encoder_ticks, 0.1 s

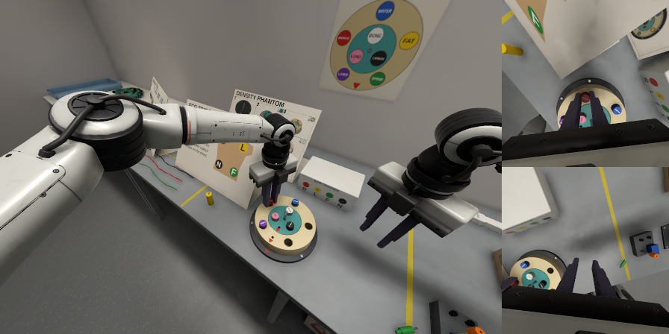R joints 114 71 -108 129 -81 89 -60, 345 -289 139, 0 0 -100, -90 -44 0, 33. L joints 99 -5 -111 64 -72 74 -86, 495 -63 66, 0 0 -100, 49 -87 0, 20. Torso joints 395. Base. Head 0 41. Camera 154 0 512, 75 0 -66, 0 -100 0
3342,2855,816,3512,1121,3055,1367,33,3171,1987,780,2772,1234,2893,1074,20,395,0,0,2048,2048,2517

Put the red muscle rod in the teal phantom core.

3342,2855,816,3512,1121,3055,1367,33,3171,1987,780,2771,1234,2893,1074,33,395,0,0,2048,2047,2518
